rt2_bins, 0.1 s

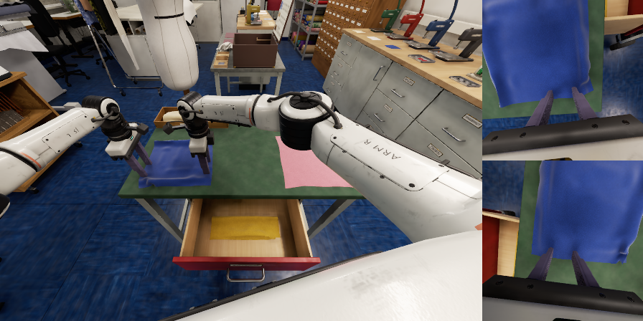R 571 12 801, 1 0 -100, 98 -19 1, 48. L 617 245 802, 1 -1 -100, -98 18 -1, 48. Base. Head -14 49. Camera 146 -19 1292, 64 -16 -75, -25 -97 0

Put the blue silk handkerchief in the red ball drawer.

0 128 128 126 128 128 128 159 127 128 126 128 128 128 159 128 128 128 128 128
